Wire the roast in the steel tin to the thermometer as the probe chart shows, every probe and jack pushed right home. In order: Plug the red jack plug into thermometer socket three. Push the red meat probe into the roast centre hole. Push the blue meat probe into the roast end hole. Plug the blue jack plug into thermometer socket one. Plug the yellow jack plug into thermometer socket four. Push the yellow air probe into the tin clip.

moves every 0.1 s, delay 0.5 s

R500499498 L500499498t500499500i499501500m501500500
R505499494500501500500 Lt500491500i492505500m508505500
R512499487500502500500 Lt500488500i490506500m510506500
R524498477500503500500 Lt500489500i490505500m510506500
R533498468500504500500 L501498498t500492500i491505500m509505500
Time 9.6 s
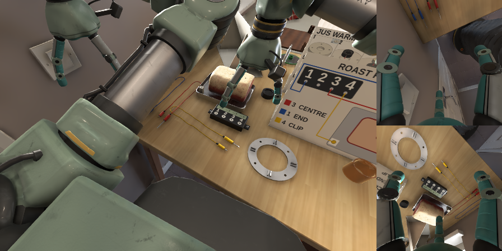C551 R539569340500600500410500543142t500418647i571541647m429541647e588526292 L441554343500600500591500458142t500582647i571459647m429459647e505518326 E525551

R540498462500505500500 Lt500494500i490506500m510506500
R542499459500506500500 Lt500495500i490506500m510505500
R542499459500506500500 Lt500495500i491506500m510505500
R541499459499506500500 Lt500493500i490506500m510506500
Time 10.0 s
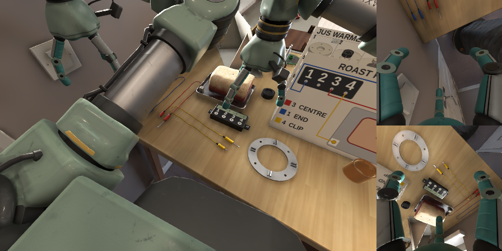C551 R543569336500600500410500545142t500418647i571541647m429541647e593526290 L441555343500600500591500458124t500570647i561465647m439465647e505518326 E525551

R540499460499506500500 Lt500492500i490506500m510506500
R540499460499506500500 Lt500492500i490505500m510506500
R540499460500505500500 Lt500491500i490506500m510506500
R540499460500505500500 L500498499t500491500i489506500m510506500
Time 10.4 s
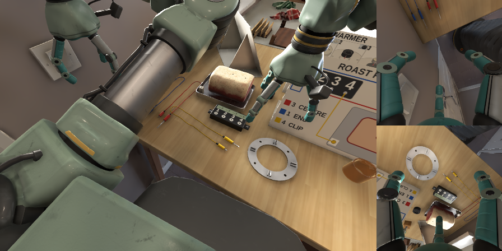C551 R558569322500600501414500551142t500418647i571541647m429541647e609528278 L441554343500600500591500458102t500563647i549472647m451471647e505517327 E525551

R541499461499505500500 Lt500492500i489506500m511506500
R541498461499506500500 Lt500488500i489506500m511506500
R540498460499506500500 Lt500488500i489506500m511507500
R539498460500506500500 Lt500487500i495503500m505503500
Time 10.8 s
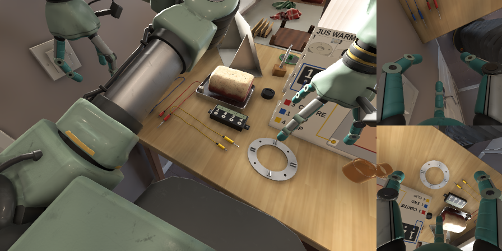C551 R573569308500600501418499557142t500418647i571541647m429541647e624530263 L441554343500600500591500458077t500553647i538478647m463478647e505518327 E525551

R540499461500506499500 Lt500487499i495503499m505503499
R540499461499506499500 Lt500487500i496502500m504502500
R540498461499506499500 Lt500496498i491505497m509505497
R539498461499506500500 Lt500486494i478513489m522513489
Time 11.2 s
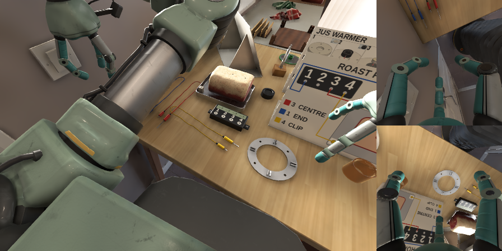C551 R589569294499600500422499563142t500418647i571541647m429541647e634531244 L441554344500600500591500458048t500539647i525486647m475486647e505517327 E525551

R539498461500505500500 Lt500495499i495503498m505503498
R539499461500505500500 Lt500487496i489506494m511506494
R538499462500505499500 Lt500504504i512493506m488493506
R535499465499505499500 Lt500505503
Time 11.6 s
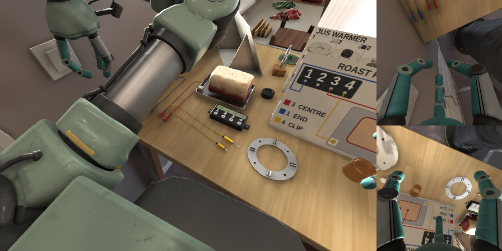C551 R604569279500600500427500569142t500418647i571541647m429541647e639532223 L441554344500600500591500458029t500525646i518489646m482489646e504517327 E525551

R528498471499505499500 Lt500507503
R521498478
R513498487500502500500
R505499494
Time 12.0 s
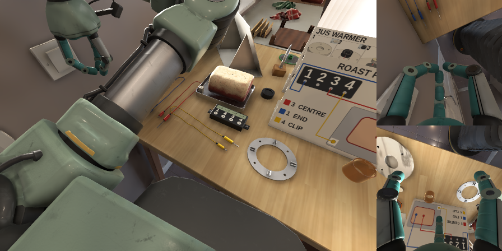C551 R619569265499600501432499574142t500418647i571541647m429541647e640535202 L441554344500600500591500458006t500515643i508495642m492495642e504518327 E525551

hold
hold
hold
R499498499
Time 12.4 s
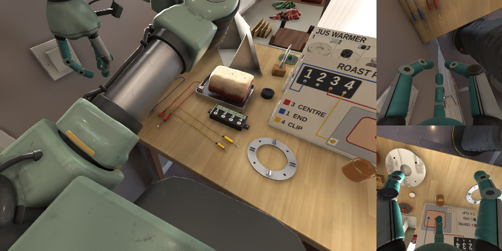C551 R629569256499600500436499577142t500418647i571541647m429541647e638537192 L441554344500600500591500458027t500522646i519489647m481489647e504518327 E525551

hold
L497498499
hold
L497498499
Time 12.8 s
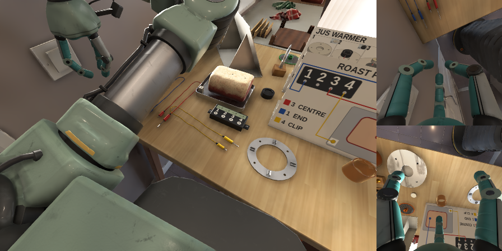C551 R629569256499600500436499577142t500418647i571541647m429541647e638537191 L441554344500600500591500458027t500522646i519489647m481489647e504518327 E525551

hold
hold
hold
B500496499
B499487495
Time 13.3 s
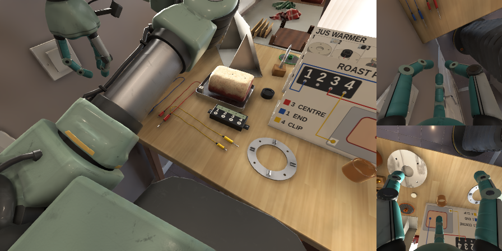C551 R629569256499600500436499577142t500418647i571541647m429541647e638537191 L441554344500600500591500458027t500522646i519489647m481489647e504517327 E525551

L500499498 B498474490
B498463485
B497454481
B496448479
B496445479
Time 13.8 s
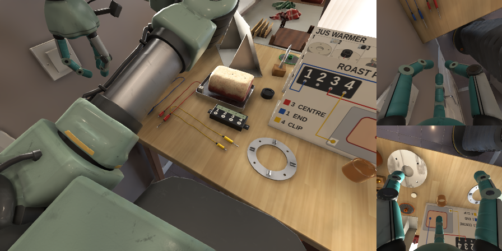C551 R630568255500600500436500577142t500418647i571541647m429541647e640537190 L441554344500600500591500458027t500522646i519489647m481489647e506517326 E525551

B497448480
R496497501500500499500 B497454481
B498463485
B498474490
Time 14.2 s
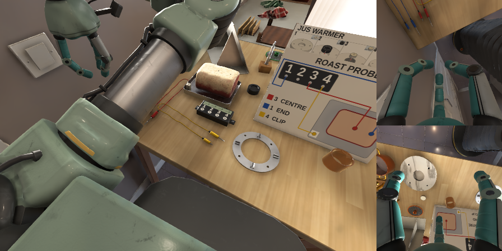C551 R630569255499600500436500577142t500418647i571541647m429541647e641537188 L442554343500600500591500458027t500522646i519489647m481489647e509517325 E525551

B499487495
hold
hold
hold
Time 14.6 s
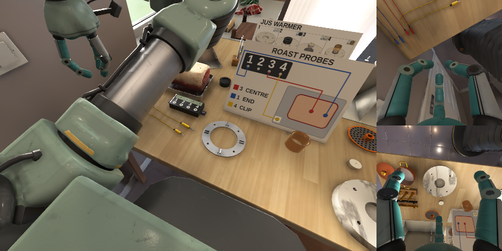C551 R629569256499600500436499577142t500418647i571541647m429541647e638537191 L440553344500600500591500458027t500522646i519489647m481489647e504517328 E525551

R501500498
hold
hold
hold
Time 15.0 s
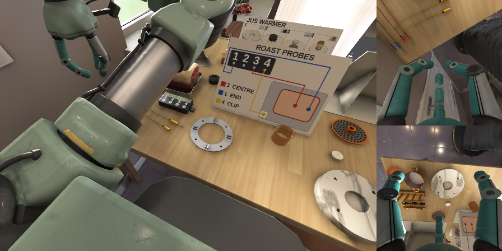C551 R628568256500600500436500577142t500418647i571541647m429541647e637537193 L440554344500600500591500458027t500522646i519489647m481489647e502517329 E525551

hold
hold
hold
hold
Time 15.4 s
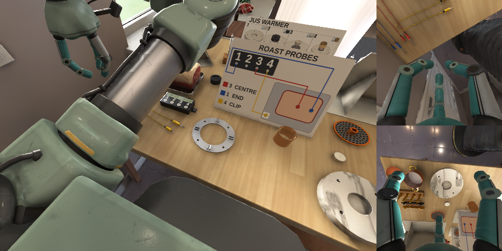C551 R629569256500600500436500577142t500418647i571541647m429541647e638537191 L441554344500600500591500458027t500522646i519489647m481489647e504517327 E525551

hold
L498497500
L495495502502501501500
L492492505503502502500
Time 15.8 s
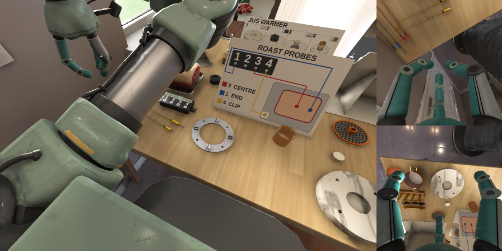C551 R629569256500600500436500577142t500418647i571541647m429541647e638537192 L441554344500600500591500458027t500522646i519489647m481489647e504517327 E525551

L489487508505502504500
L487482510506503506500
L485477512508504507500e494501505
L483472513509505509500e492501506
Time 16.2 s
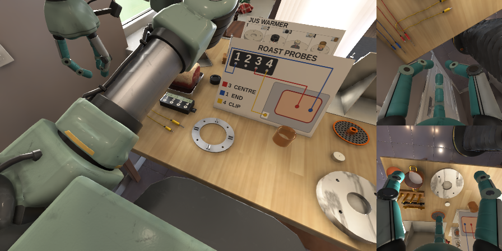C551 R629569256500600500436500577142t500418647i571541647m429541647e638537192 L441553344500600500591500458027t500522646i519489647m481489647e504517328 E525551

L480468515510506510500e490501507
L478463515510507512500e489500507
L477457516510507515500
L478452515510508517500
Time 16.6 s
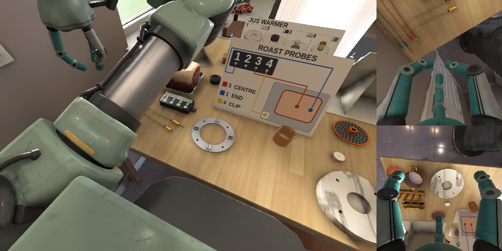C551 R629569256500600500436500577142t500418647i571541647m429541647e638537192 L437548347494600507589508455027t500522646i519489647m481489647e502516328 E525551

L479447514510509519500e487499508
L480443513509509521500e484499509
L482439512508510523500e483500510
L484437511506510525500e482500509
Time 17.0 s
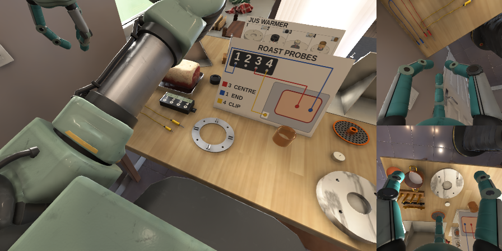C551 R629568256500600500436500577142t500418647i571541647m429541647e638537192 L430536353482596520583526450027t500522646i519489647m481489647e497515331 E525551

L488435509504510527500e482500509
L493434508502510529500e481501509
L498434507500510531500e481501509
L503436508497509532500e478502510
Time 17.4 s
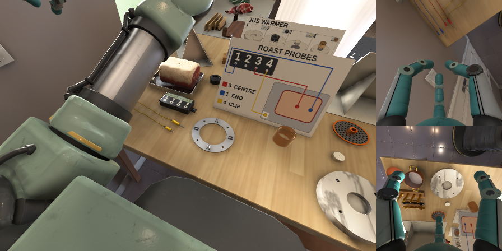C551 R629569256500600500436500577142t500418647i571541647m429541647e638537192 L422516359462586534567551446027t500522646i519489647m481489647e492514334 E525551

L508440509493508533500e478503510
L512445511490506534500e478503509
L516451513487505534500e478504509
L518458516484504534500e477504509
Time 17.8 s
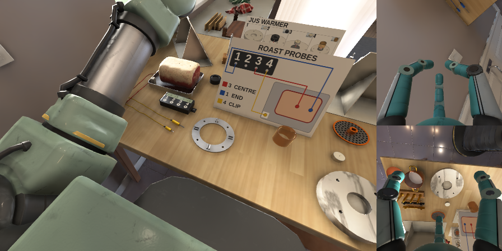C551 R629569256500600500436500577142t500418647i571541647m429541647e638537192 L418491363440567544537572442027t500522646i519489647m481489647e485512336 E525551

L520464519481503533500e477504508
L522470522478501534500e479505507
L525475524476500534500e481505506
L526480526475499534500e483506506
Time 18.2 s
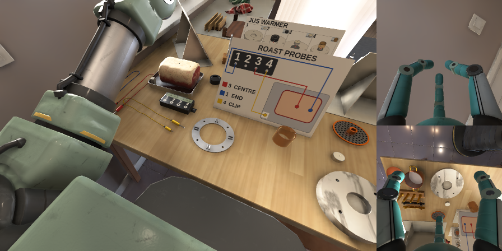C551 R629569256500600500436500577142t500418647i571541647m429541647e638537192 L421468367421541545500574432027t500522646i519489647m481489647e477512339 E525551

L526485528474498533500e485506505
L524492531473496532500e486506505
L520499533473494531500e485507505
L515505535472493529500e485508505
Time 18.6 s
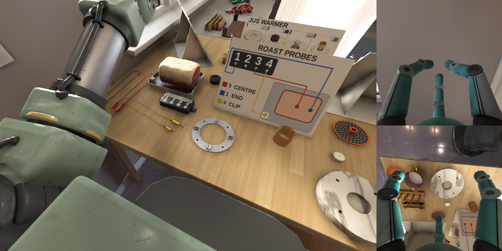C551 R629569256500600500436500577142t500418647i571541647m429541647e638537191 L430454374409515540471547417027t500522646i519489647m481489647e469513342 E525551

L510510536472492527500e486508505
L505514536472490525500e486506504
L499518535473489523500e486506504
L494520533474488521500e487507503
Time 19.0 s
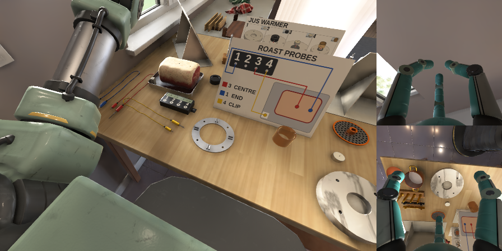C551 R629569256500600500436500577142t500418647i571541647m429541647e638537191 L440449385407488535464501407027t500522646i519489647m481489647e463515343 E525551

L490522531475488518500e488507502
L485522529476488517500e488507503
L482522526478488515500e489507502
L479522523479488514500e489507503
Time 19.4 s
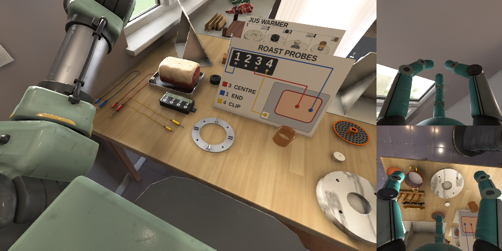C551 R629569256500600500436500577142t500418647i571541647m429541647e638537191 L444452399411469532483457411027t500522646i519489647m481489647e458518345 E525551

L478521519481488512500e491506502
L477520516482488510500e492505501
L477518513484489509500e494505502
L478515510486490508500e494505502
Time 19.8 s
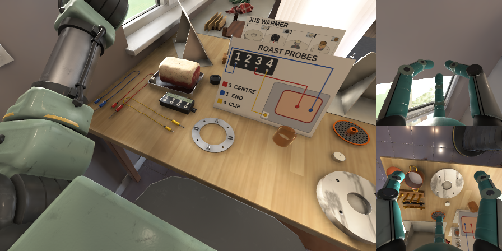C551 R629569255500600500436500577142t500418647i571541647m429541647e638537191 L441460411415457530511430429027t500522646i519489647m481489647e452520346 E525551

L479513508488491507500e496505502
L481511506490492505500e498504500
L483509504492494504500e499502502
L487506502494495503500
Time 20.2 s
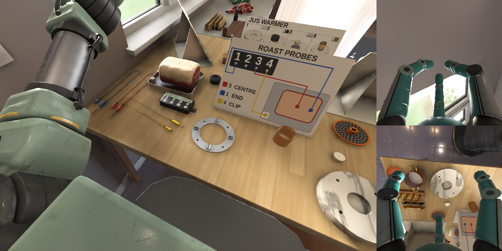C551 R629569255500600500436500577142t500418647i571541647m429541647e638537191 L434468419417451527532418452027t500522646i519489647m481489647e448522346 E525551

L490504501495496502500
L493503500497498501500
hold
hold
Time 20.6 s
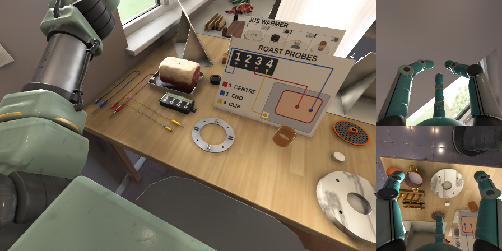C551 R629569255500600500436500577142t500418647i571541647m429541647e638537191 L427473423418448525544416469027t500522646i519489647m481489647e445523346 E525551

L499499497500500500500
hold
hold
hold
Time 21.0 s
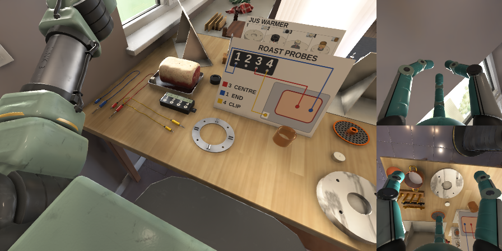C551 R629569255500600500436500577142t500418647i571541647m429541647e638537191 L424475424419447524548415476027t500522646i519489647m481489647e444524346 E525551

hold
hold
L499499496
hold
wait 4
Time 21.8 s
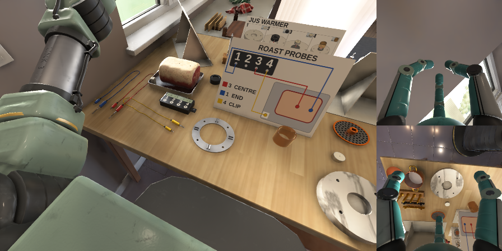C551 R629569255500600500436500577142t500418647i571541647m429541647e638537191 L424475424419447525548415476027t500522646i519489647m481489647e444524346 E525551

L499497498500501501500
L499494499500501503500
L499490500500502504500
L500487501500503506500
L501484503500504507500
L502482504499505509500
L504479505499506511500
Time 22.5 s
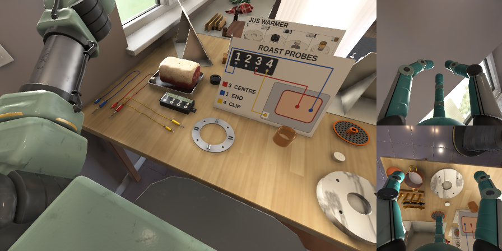C551 R629569255500600500436500577142t500418647i571541647m429541647e638537191 L424474423419447525548416476027t500522646i519489647m481489647e443524346 E525551

L505478505499508512500
L507476506498509513500
L508476507498510514500e487494496
L511477509497510516500e488493496
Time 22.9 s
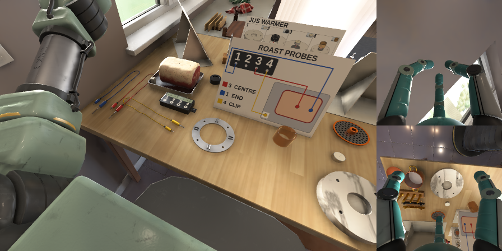C551 R629569255500600500436500577142t500418647i571541647m429541647e638537191 L424469425425440528554420474027t500522646i519489647m481489647e441523346 E525551

L512479510496511517500
L515481511495513517500
L516484511494514517500
L518488511493515518500
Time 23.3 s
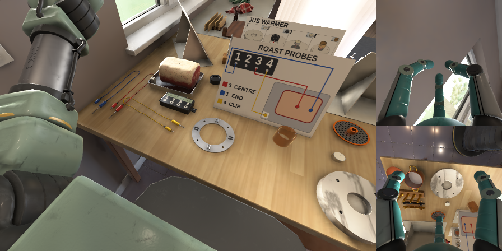C551 R629569255500600500436500577142t500418647i571541647m429541647e638537191 L427461428438430536563428470027t500522646i519489647m481489647e435522345 E525551

L519492510491515519500
L521498510489516519500
L521503509488516518500
L521510508487516518500
